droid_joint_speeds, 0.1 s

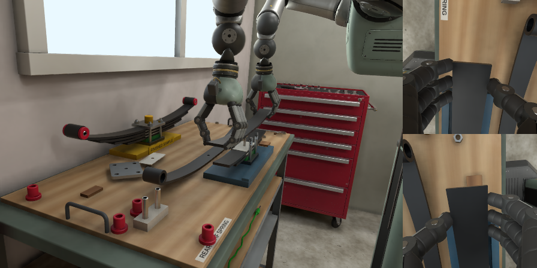R joints 108 19 -120 125 -71 4 11, 379 -131 148, -3 -18 -98, -100 0 3, 39, tips 0 -29 145, 23 28 147, 0 28 146, -23 28 146. L joints 113 58 -128 131 -78 -5 -21, 378 339 151, -3 17 -98, 100 0 -3, 39, tips 0 29 144, 23 -27 146, 0 -27 147, -23 -27 146. Torso joints 806. Base. Camera 150 967 343, 39 -89 -26, -91 -41 5

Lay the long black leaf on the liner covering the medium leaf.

[-0.08, -0.02, -0.04, -0.03, 0.02, -0.08, 0.00, 0.81, 0.000, 0.000, 0.000, 0.000, 0.000, 0.000, 0.000, 0.000, 0.000, 0.000, 0.000, 0.000, -0.07, -0.03, -0.01, -0.04, 0.05, -0.06, 0.00, 0.81, 0.000, 0.000, 0.000, 0.000, 0.000, 0.000, 0.000, 0.000, 0.000, 0.000, 0.000, 0.000, 0.000, 0.000, 0.000, 0.00]
